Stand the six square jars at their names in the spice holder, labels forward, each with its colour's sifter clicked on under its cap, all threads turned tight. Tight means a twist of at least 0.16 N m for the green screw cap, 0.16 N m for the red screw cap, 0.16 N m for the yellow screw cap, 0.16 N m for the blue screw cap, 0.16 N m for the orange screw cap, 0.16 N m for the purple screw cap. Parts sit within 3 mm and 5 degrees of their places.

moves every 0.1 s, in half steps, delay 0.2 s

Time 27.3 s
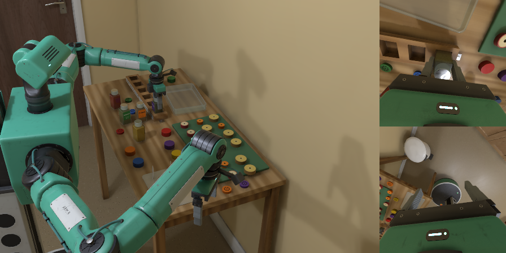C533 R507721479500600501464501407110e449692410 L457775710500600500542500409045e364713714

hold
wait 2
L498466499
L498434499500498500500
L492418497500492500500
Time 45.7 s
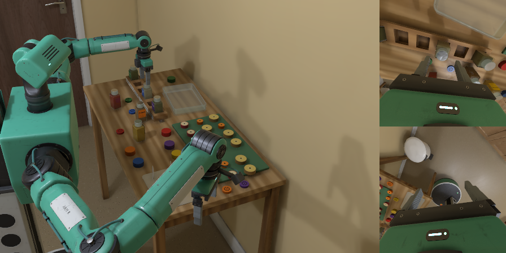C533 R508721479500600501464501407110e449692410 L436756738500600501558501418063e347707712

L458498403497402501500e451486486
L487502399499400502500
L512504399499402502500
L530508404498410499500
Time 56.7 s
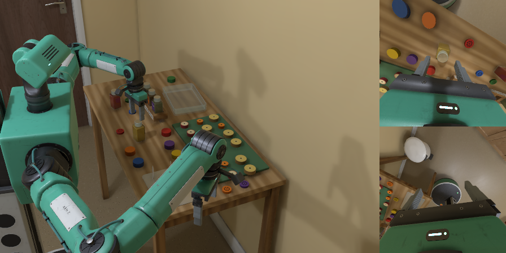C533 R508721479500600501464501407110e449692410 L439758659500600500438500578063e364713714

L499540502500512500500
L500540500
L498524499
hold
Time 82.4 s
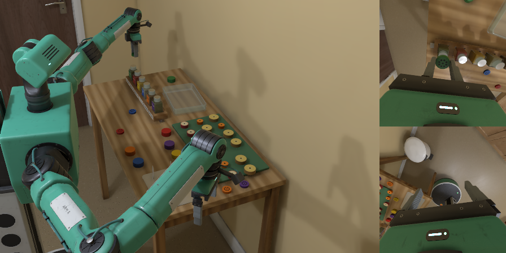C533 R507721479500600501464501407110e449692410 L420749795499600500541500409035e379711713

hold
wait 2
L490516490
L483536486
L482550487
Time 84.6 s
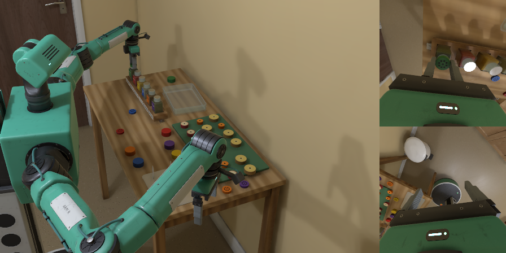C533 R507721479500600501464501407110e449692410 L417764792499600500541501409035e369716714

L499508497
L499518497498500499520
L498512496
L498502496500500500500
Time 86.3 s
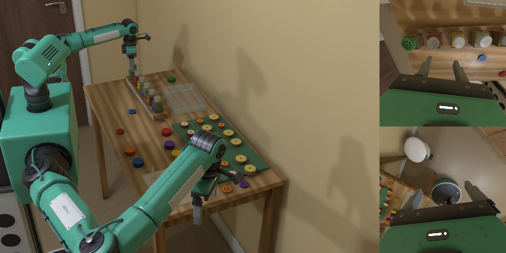C533 R507721479500600501464501407110e449692410 L420753759499600501515501401055e342702710

L505524372498530499500
L505534377498528499500
L505554387496526499500
L505570401496524499500
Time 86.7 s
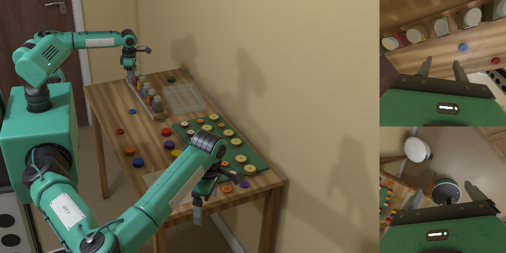C533 R507721479500600501464501407110e449692410 L422758732499600501493501400055e333696707

L503582429498518499500
L500582454498510499500
L498562474
L498538492
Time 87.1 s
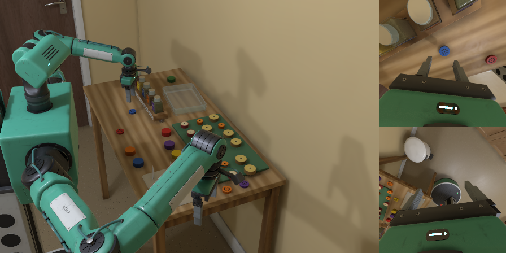C533 R508721479500600501464501407110e449692410 L424775717499600500480500402055e335696708

L498516499
L498504499
hold
hold
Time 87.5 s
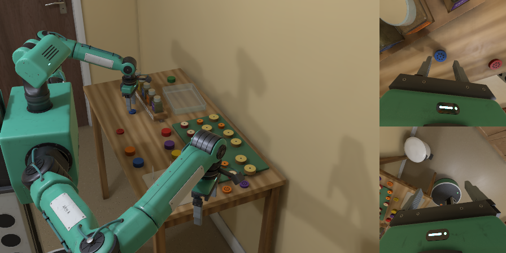C533 R507721479500600501464501407110e449692410 L424781716500600500479500402055e336697708

L501514506500474500500
L502530511500450500500
L502534508500462500500
L499528502
L498516499
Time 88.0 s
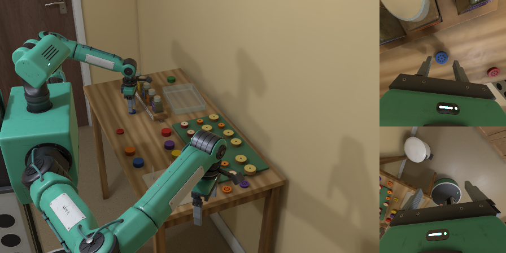C533 R507721479500600501464501407110e449692410 L424785717499600500502500400055e338699709

L498506499500500500468
L498502499
hold
hold
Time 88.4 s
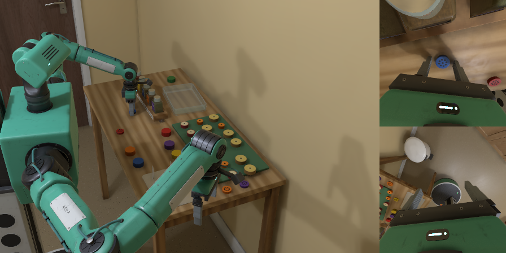C533 R507721479500600501464501407110e449692410 L424789717499600500505500400043e339699709

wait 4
L498500499
hold
hold
L497482501
L499456502
L504422505500498500500
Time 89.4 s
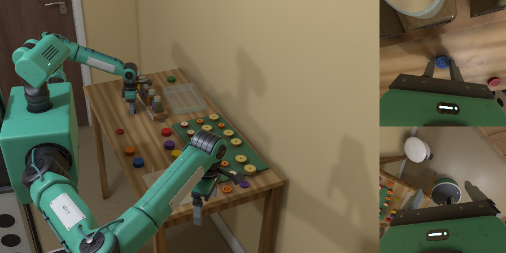C533 R507721479500600501464501407110e449692410 L424788717499600499504499400035e338699709

L508394513502494501500e486496495
L517384524502490501500e497510501
L527390538500484500500
L543404557500476500500
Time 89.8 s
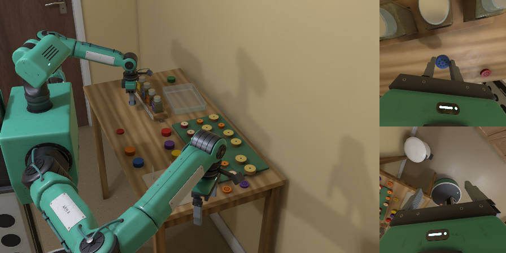C533 R507721479500600501464501407110e449692410 L426770720499600500507500400035e336698708

L555424572502470501500
L559452577502468501500
L555476572503470499500
L539490553503478499500
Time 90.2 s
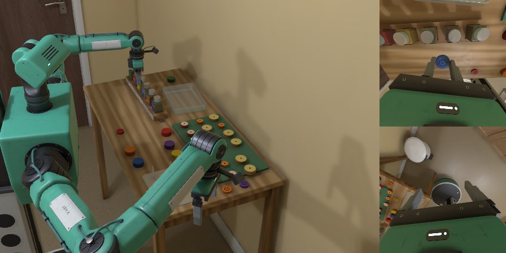C533 R508721479500600501464501407110e449692410 L436751733499600499526500403035e348707712

L522496532503486499500
L510498514501492498500
hold
hold
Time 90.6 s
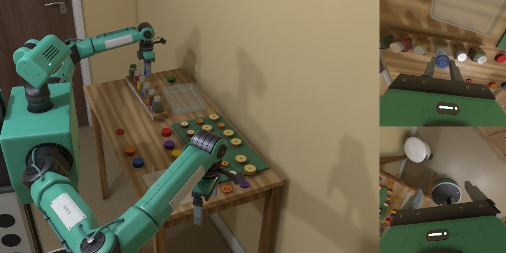C533 R508721479500600501464501407110e449692410 L443749743499600500540500408035e357711713

hold
hold
L498498499
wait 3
L491514499
L482532497
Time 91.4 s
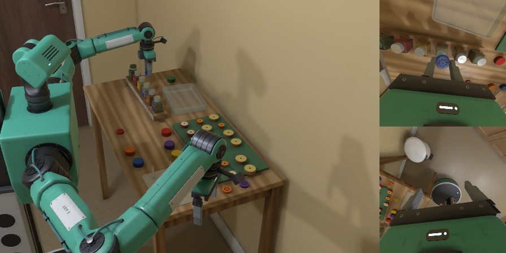C533 R507721479500600501464501407110e449692410 L443749743500600500540500409035e357712713

L482544497
L489548498
L497542498
L498532499
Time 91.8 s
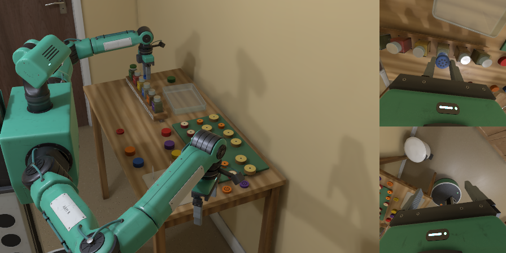C533 R507721479500600501464501407110e449692410 L441757743500600500541500409035e353710713

L497526498
L497524498
L498522499
L498530499
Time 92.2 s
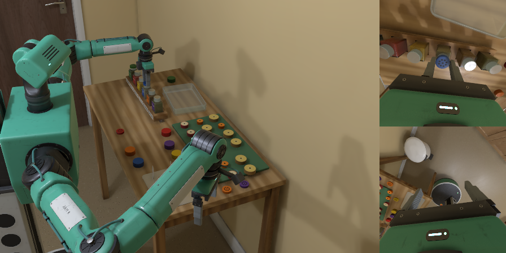C533 R507721479500600501464501407110e449692410 L440764743500600500541500409035e352710713

L498532499
L498528499
L498510499
L498492499
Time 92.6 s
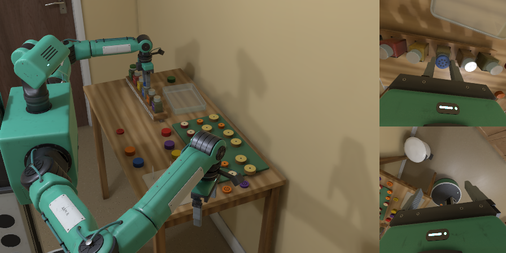C533 R507722478500600501464501407110e449692410 L441764743501600501541501409036e353710713

L498488499
hold
hold
hold
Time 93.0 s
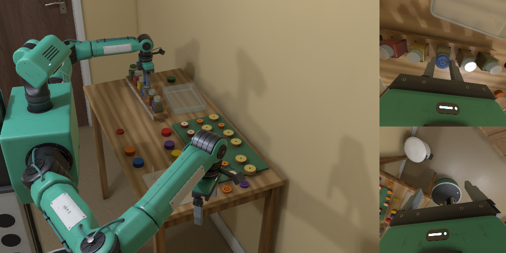C533 R508721479500600501464501407110e449692410 L441763743499600500541500409035e353710713

hold
hold
hold
hold
L497494498
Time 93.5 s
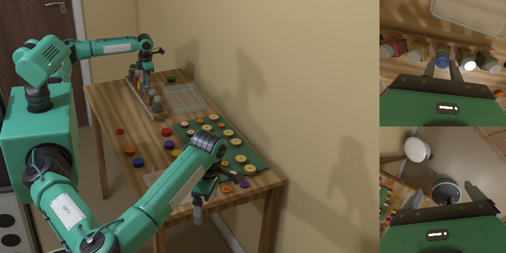C533 R507721479500600501464501407110e449692410 L441763743500600500541500409035e353710713

hold
L498494499
hold
hold
L498504499
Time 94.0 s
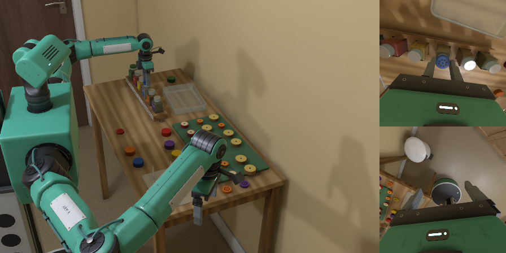C533 R507721479500600501464501407110e449692410 L440762743500600500541500409035e353710713

L497510498500500500519
hold
L498500499
hold
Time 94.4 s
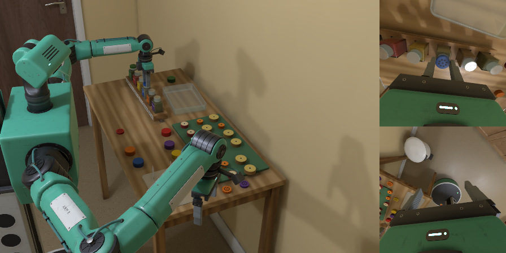C533 R507721479500600501464501407110e449692410 L440764743500600500541500409054e352710713

hold
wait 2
L498478496
L502458489
L517452454500504500500
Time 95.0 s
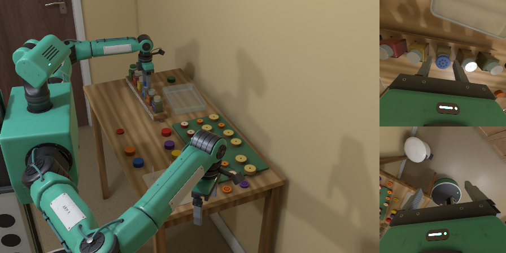C533 R507721479500600501464501407110e449692410 L440764743499600500541500409054e353710713

L533460413500510500500
L543476391500512500500
L545490383500512500500
L546498381500512500500e547522503
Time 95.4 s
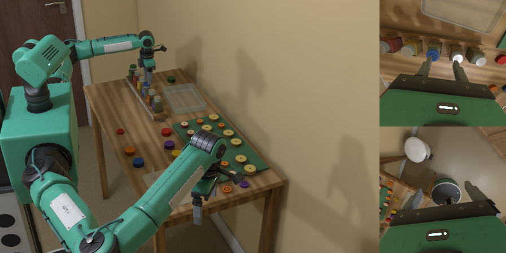C533 R507721479500600501464501407110e449692410 L446755730500600500536500407054e356712713

L546498381500512500500
L546498381498512499500
L546500381498512499500
L547498382500514500500
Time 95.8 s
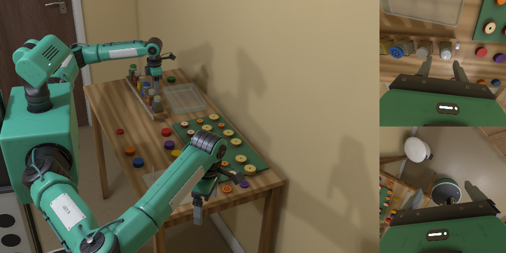C533 R507721479500600501464501407110e449692410 L457754704499600501527501404054e368718714

L547498382499514502500
L545500383497512501500e595530478
L546502381498512499500e595514475
L546502381498512499500e597496472
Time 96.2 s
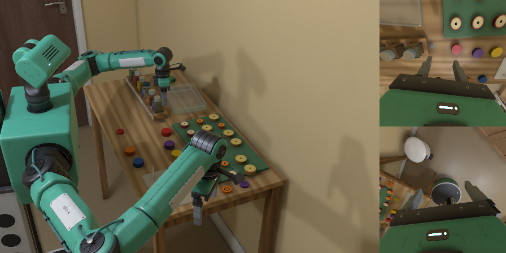C533 R508721479500600501464501407110e449692410 L468755678499600500518501402054e388725710

L545504383498512499500e599488466
L545506383498512499500e599494459
L544510384500512500500e597488455
L545514385500512500500e595498447
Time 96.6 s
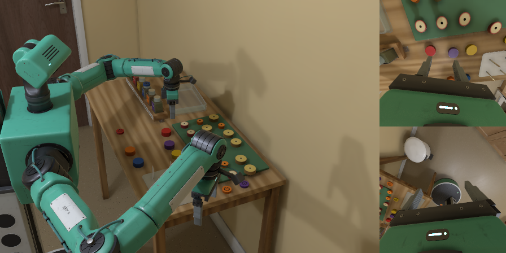C533 R508721479500600501464501407110e449692410 L480756649499600500507500400054e409724703

L546516384498512499500e596512435
L545522385498512499500e590518429
L544526387498512499500
L542536390498512499500
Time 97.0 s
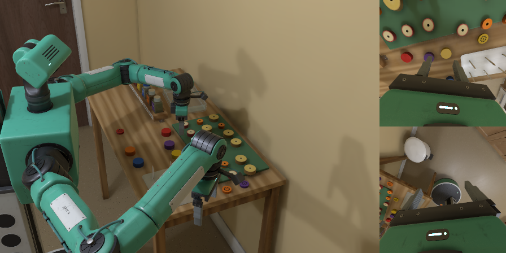C533 R508722478500600501464501407110e449692410 L490759626499600500499500400054e430725690

L540548396499512497500
L532562415499510497500
L522568440498506499500
L512556469498504499500
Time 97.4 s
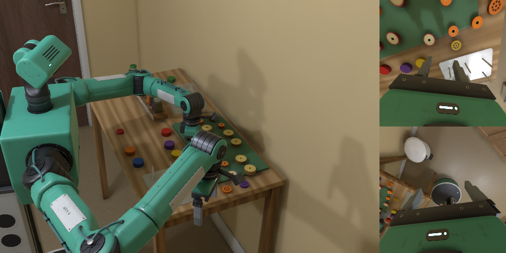C533 R508722478500600501464501407110e449692410 L500769603499600500490500400054e445731673

L502538489
L497518501
hold
hold
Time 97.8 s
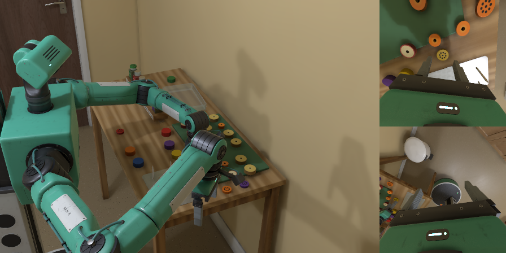C533 R508722478500600501464501407110e449692410 L503780596499600500488500401054e446736669

hold
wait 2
L498500503
hold
L498498503
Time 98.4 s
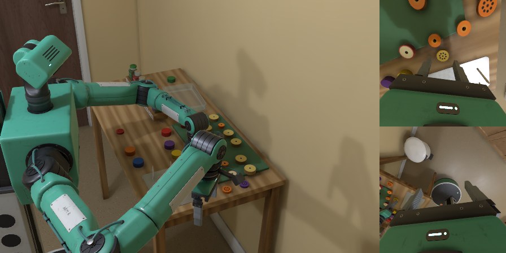C533 R508722478500600501464501407110e449692410 L503780596500600500488500401054e446736669

hold
hold
L500516500500490500500e501504496
L502534501500482500500e499512494
L502536501500486500500
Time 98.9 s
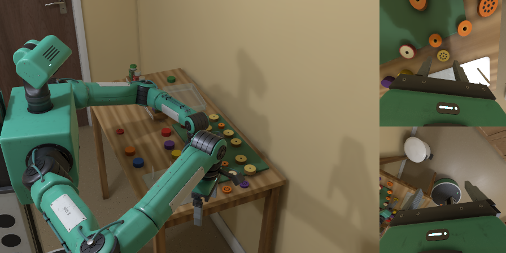C533 R508721478500600501464501407110e449692410 L503783597500600500493500400054e446736669

L501530503
L499518502
L497506501
L497500501
